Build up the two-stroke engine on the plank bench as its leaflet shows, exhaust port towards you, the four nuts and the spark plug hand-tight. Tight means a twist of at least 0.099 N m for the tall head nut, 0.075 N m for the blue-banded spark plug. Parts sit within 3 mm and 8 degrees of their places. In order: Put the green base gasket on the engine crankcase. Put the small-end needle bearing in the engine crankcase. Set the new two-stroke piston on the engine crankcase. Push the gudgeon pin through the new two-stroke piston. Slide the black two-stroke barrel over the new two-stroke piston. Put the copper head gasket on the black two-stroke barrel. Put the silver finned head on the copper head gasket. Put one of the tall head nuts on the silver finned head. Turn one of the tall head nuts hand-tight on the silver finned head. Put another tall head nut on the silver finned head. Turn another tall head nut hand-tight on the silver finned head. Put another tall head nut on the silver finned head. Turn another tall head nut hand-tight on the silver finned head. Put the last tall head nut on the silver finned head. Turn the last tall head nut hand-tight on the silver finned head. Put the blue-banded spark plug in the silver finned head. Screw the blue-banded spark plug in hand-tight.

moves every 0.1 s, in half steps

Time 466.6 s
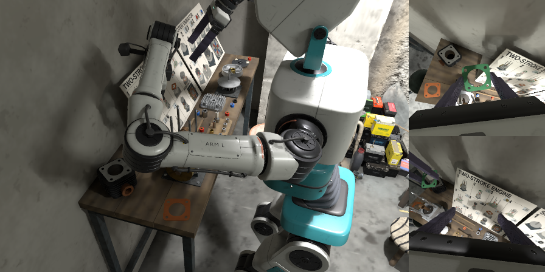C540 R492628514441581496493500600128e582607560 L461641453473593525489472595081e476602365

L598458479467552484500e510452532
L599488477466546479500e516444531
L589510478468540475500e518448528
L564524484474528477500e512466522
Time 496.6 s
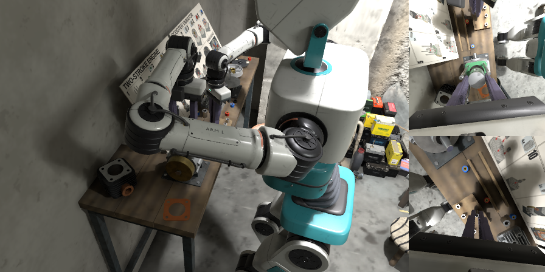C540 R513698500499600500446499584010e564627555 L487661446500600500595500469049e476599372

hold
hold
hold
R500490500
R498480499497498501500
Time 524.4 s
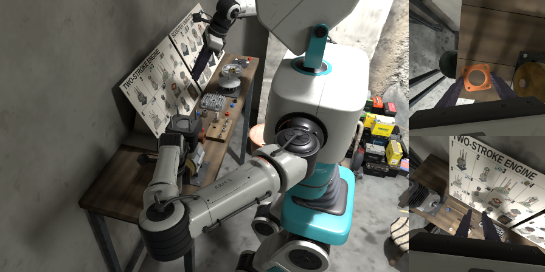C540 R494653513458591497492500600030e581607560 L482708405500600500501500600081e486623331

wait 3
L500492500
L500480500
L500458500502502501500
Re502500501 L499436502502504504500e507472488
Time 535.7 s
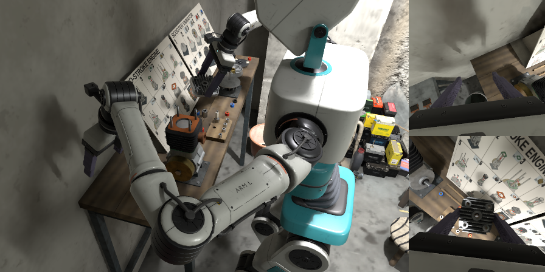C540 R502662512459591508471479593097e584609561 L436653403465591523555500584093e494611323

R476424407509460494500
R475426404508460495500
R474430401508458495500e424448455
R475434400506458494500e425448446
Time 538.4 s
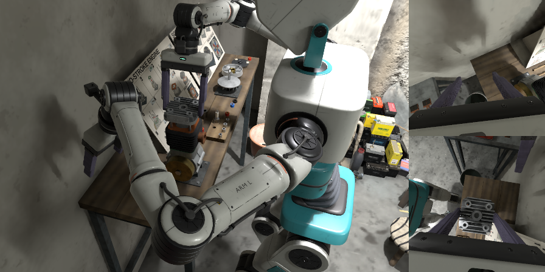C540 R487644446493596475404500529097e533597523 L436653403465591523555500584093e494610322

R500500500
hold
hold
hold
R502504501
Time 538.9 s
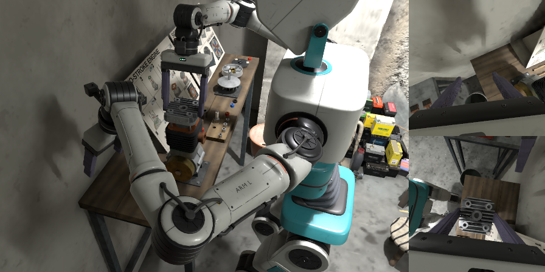C540 R487645446493596475404500529097e533598523 L436653403465591523555500584093e494610322

R502512501
R500520500
R500526500
R500526500
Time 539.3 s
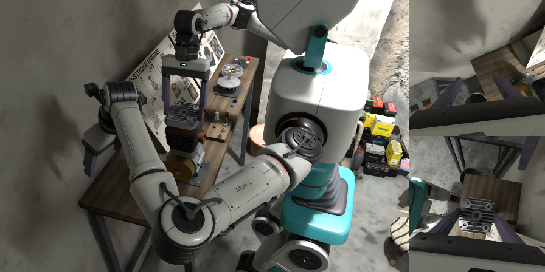C540 R487649446493596475404500529097e533600524 L436653403465591523555500584093e494610322

R500522500
R500514500
R500506500
hold
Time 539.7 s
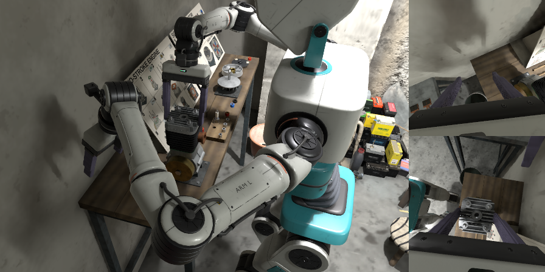C540 R487653446493596475404500529097e533602524 L436653403465591523555500584093e494610322

hold
R500502500500500500520
hold
hold
hold
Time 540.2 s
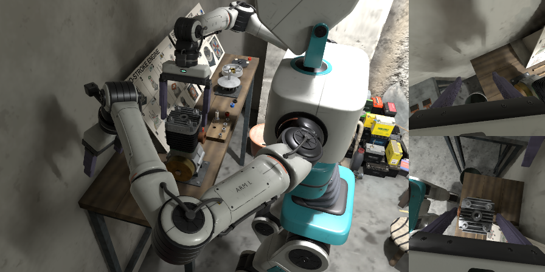C540 R487653446493596475404501529117e533602524 L436653403465591523555500584093e494610322

hold
hold
R500488500
R502472501502500501500
R502450504503498507500
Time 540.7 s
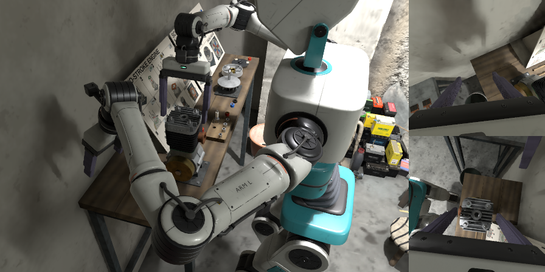C540 R487649446492597475404499529117e533600524 L436653403465591523555500584093e494610322

R505436510504494512460
R515442526510486522460
R525462544515476536460
R535498562521464542500
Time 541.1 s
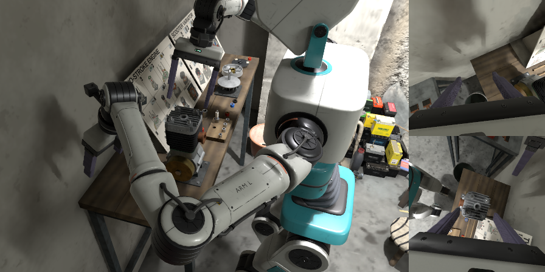C540 R491639453474595481404476514090e539593529 L436653403465591523555500584093e494610322

R544534573528458539460
R549564573532454527460
R549582568533452516460
R550594564533450504460e541540547
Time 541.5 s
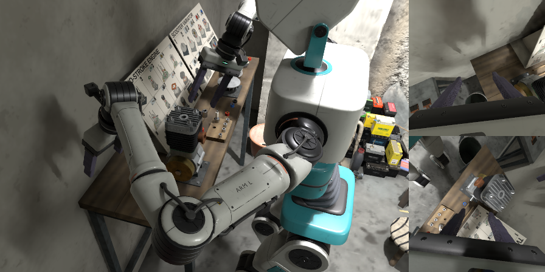C540 R502654469460591491413460472058e551599544 L436653403465591523555500584093e494610322

R549600561533450497460e536540537
R548602556528448485475e530542531
R548604551526448474500
R545600545520452465500
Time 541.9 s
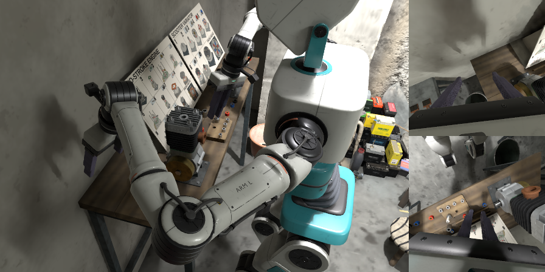C540 R513676481475597497428480433023e558609551 L436653403465591523555500584093e494610322

R542592538514458459500
R532576527508468465500
R520558517504480474500
R511536509504490486500
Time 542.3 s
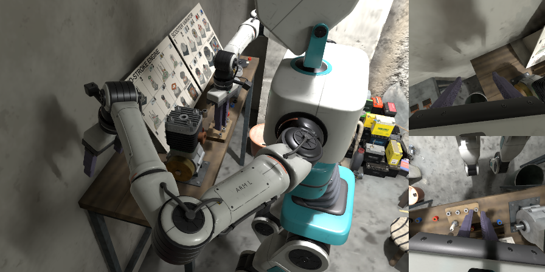C540 R519692486500600499441499419023e557617552 L436653403465591523555500584093e494610322

R503520502
R500508500
hold
hold
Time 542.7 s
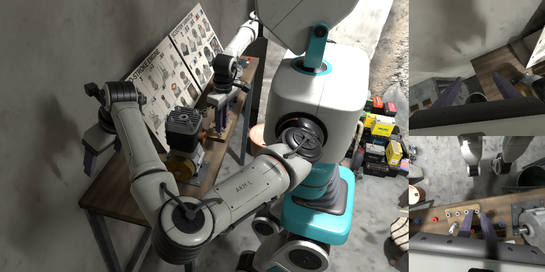C540 R519694486500600500442500419023e556618551 L436653403465591523555500584093e494610322

R498510499
R498522499
R500534500501500498500
R500542500
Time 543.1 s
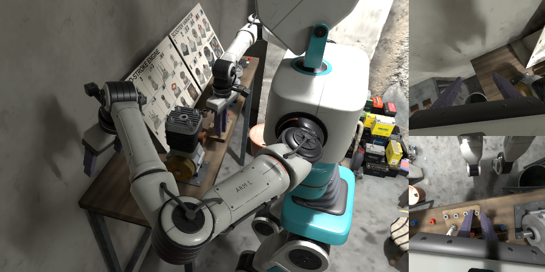C540 R519699486501600501442501419023e555621551 L436653403465591523555500584093e494610322

R500536500
R499522502
R500508500
hold
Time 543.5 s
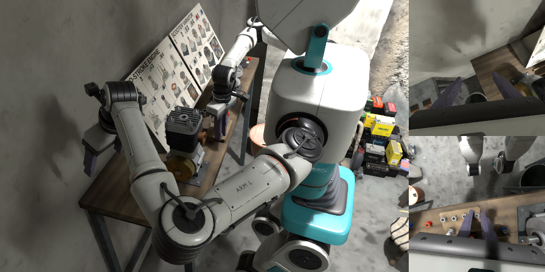C540 R519703486500600501442501419023e555623550 L437653403465591523555500584093e494610322

R500504500498498499477
hold
R500504500500500500500
hold
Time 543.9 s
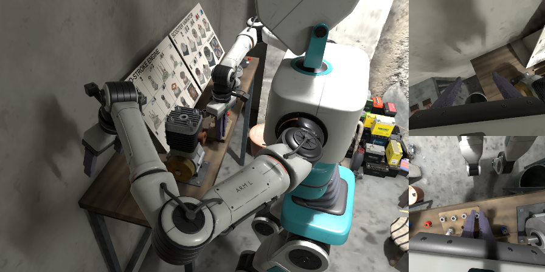C540 R519703486500600500442500418012e555623550 L436653403465591523555500584093e494610322

hold
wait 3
R502494501
R500482500
R494458494e494472499
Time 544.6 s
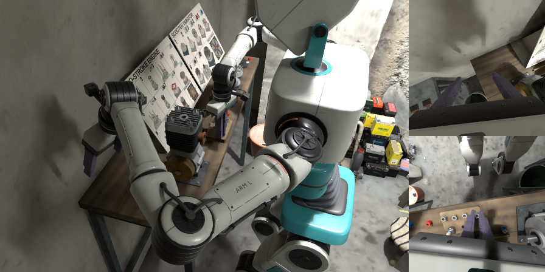C540 R519701486501600500442501418012e555623550 L436653403465591523555500584093e494610322

R493438489e492462495
R488416481499500502500e489452491
R482402472499498506500
R475398468499490516500
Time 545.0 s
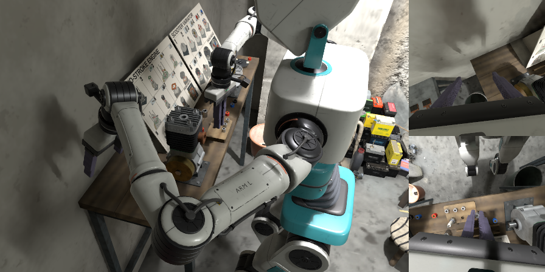C540 R516684482498600500443499418012e552613548 L436653403465591523555500584093e494611323

R469402466499484528500
R464404463499476539500
R459404460500466542500
R454406457504460535500
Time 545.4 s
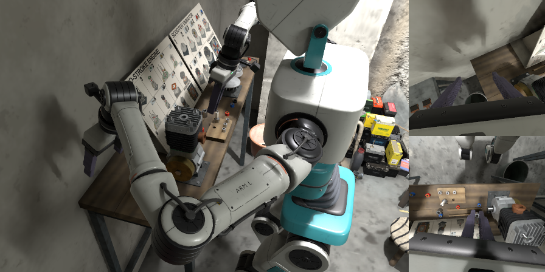C540 R508662474472596497461485409012e553603547 L436653403465591523555500584093e494611323

R449410454510456525500
R444418451515454510500
R440428448517456496500e452456437
R437448454517458480500
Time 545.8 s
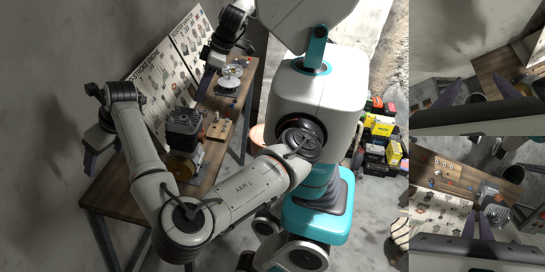C540 R496644463466594495496493400012e545593536 L436653403465591523555500584093e494610323

R438466459516460467500
R446486469513466464500
R456504480511474464500
R473518490507484474500
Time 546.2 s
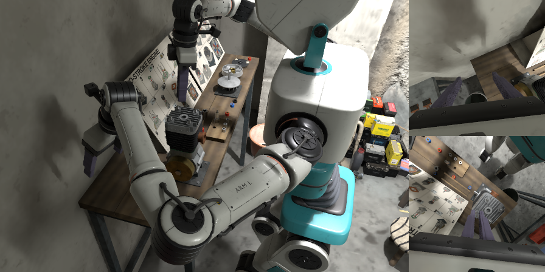C540 R484640456494600499521500402012e532591515 L436653403465591523555500584093e494610322

R486522496504492486500
R494520501501498494500
R499514502
R499508502
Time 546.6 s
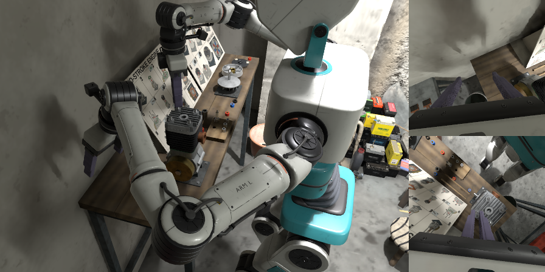C540 R483644455502600500525500403012e529594511 L436653403465591523555500584093e494610322

hold
hold
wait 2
R498500499501500503500
R498502499
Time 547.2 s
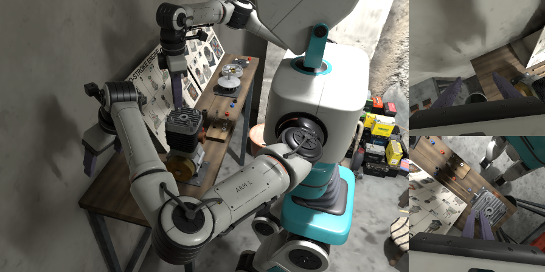C540 R483644455500600500524500403012e529594511 L436653403465591523555500584093e494610322

R500506500
R500508500
R500508500
hold
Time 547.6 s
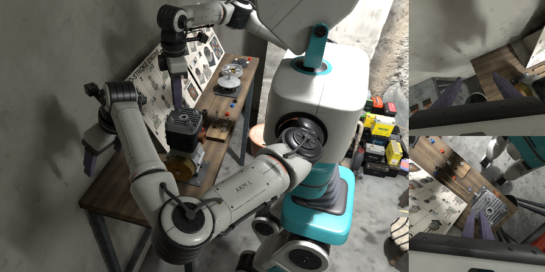C540 R483645455500600500524500403012e529594512 L436653403465591523555500584093e494610322

R500504500
hold
hold
R500504500
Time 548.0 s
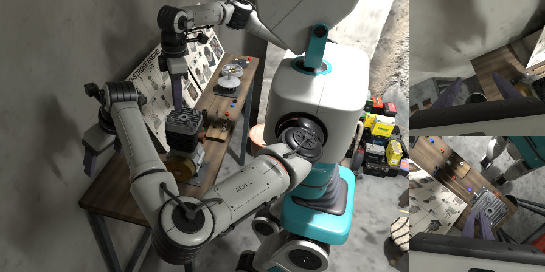C540 R483646455500600500524500403012e529595512 L436653403465591523555500584093e494610322

R500508500
hold
hold
R500502500499544502500
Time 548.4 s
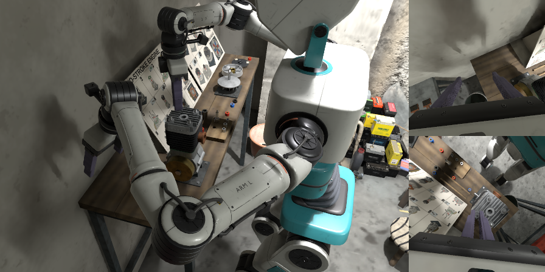C540 R483647455500600500520500402012e529595512 L436653403465591523555500584093e494610322

R500502500499590502500
R500502500500604500500
R500502500500604500500
R500502500499606502500e507478497
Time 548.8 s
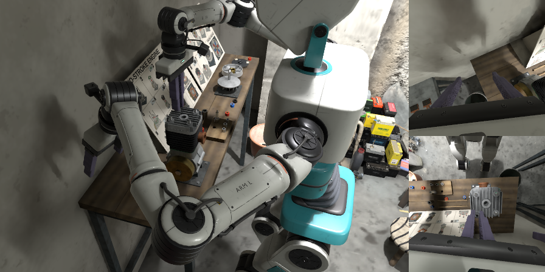C540 R483647455500600500445500417012e530593512 L436653403465591523555500584093e494610322

R500502500499606502500
R500502500500604500500
R500502500500604500500
R500502500499606502500
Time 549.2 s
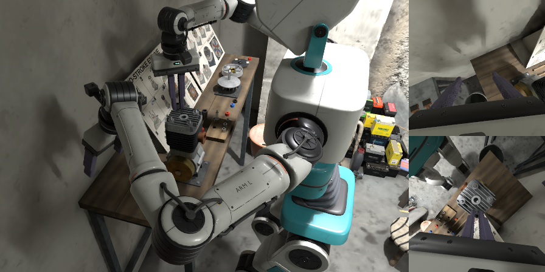C540 R483647455500600500402500482012e531589512 L436653403465591523555500584093e494610322

R500502500500606500500
R500502500500606500500
R500502500499604502500e512476496
R500502500500604500500
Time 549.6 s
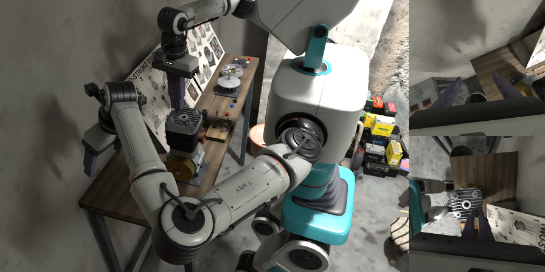C540 R482647455500600500419500559012e533584511 L436653403465591523555500584093e494610322

R502502501500606500500
R502502501499606502500
R502502501500606500500
R502502501500604500500
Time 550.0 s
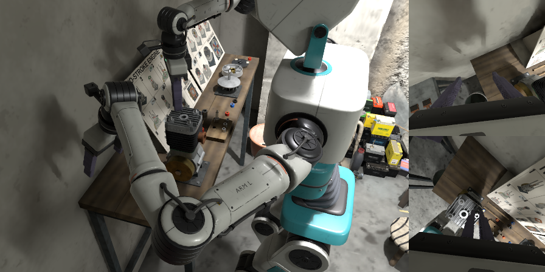C540 R482647455500600500487500599012e535580509 L436653403465591523555500584093e494611323

R502502501500604500500e513472487
R502502501500606500500
R503502499500606500500
R501502498500604500500
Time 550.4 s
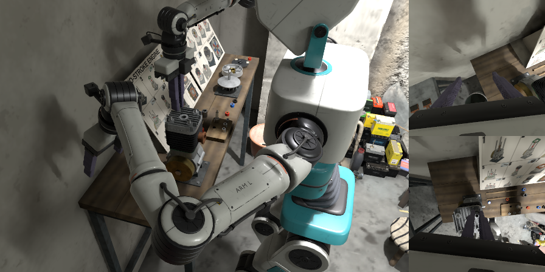C540 R482647455500600500562500578012e538574506 L436653403465591523555500584093e494610322

R501502498500604500500
R501502498500606500500
R501502498500606500500
R501502498500604500500
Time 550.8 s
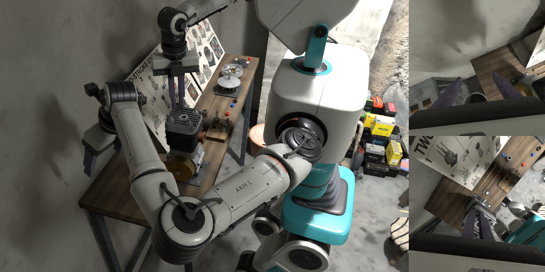C540 R482647456500600500600500509012e541570502 L436653403465591523555500584093e494610323

R501502498500596500500e517474473
R500502500500560500500
R500502500500522500500
hold
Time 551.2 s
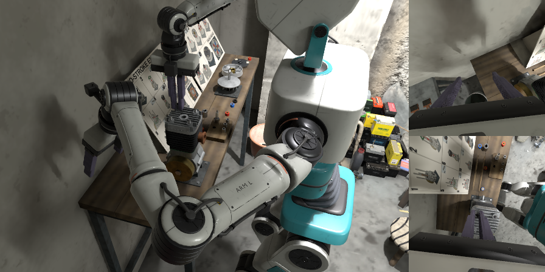C540 R483647456500600500596500472012e543566498 L436653403465591523555500584093e494610322

hold
R500500500500500500500
hold
hold
hold
R500500500500500500510
R500500500500500500509
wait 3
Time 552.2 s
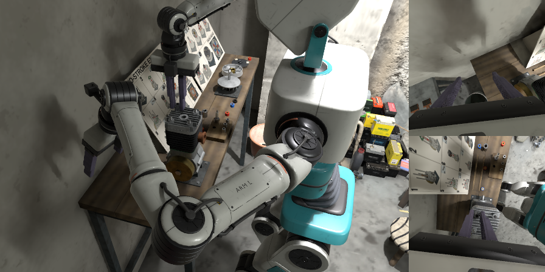C540 R483647456500600500596500472022e543566498 L436653403465591523555500584093e494610322

hold
R500500500500496500500
R500500500500462500500
R500502500500420500500
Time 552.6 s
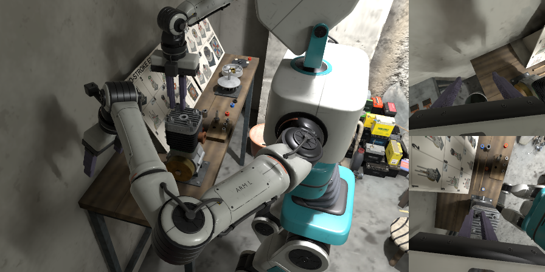C540 R483647455500600500599500484021e542567499 L436653403465591523555500584093e494610322

R500502500500398500500
R500500500500396500500
R500500500500396500500
R500502500500394500500
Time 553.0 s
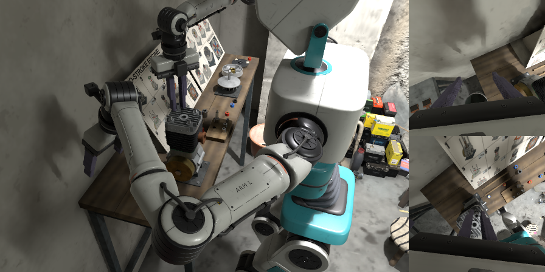C540 R483647455500600500581500558021e539572504 L436653403465591523555500584093e494610322

R498502499500394500500
R500500500500396500500e490518513
R500500500500396500500
R500500500500394500500
